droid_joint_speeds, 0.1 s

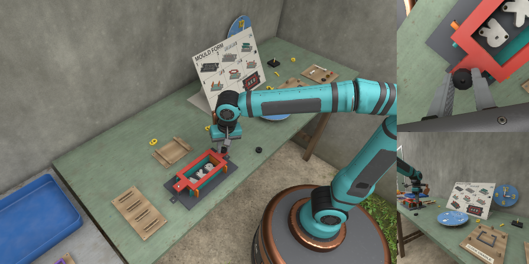R joints -35 -10 116 0 73 67, 458 276 75, 0 0 -100, 54 84 0, 25. Camera 16 838 910, 50 -48 -72, -68 -73 1

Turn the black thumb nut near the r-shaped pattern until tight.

[0.00, 0.00, 0.00, 0.00, 0.00, 0.00, 0.86]
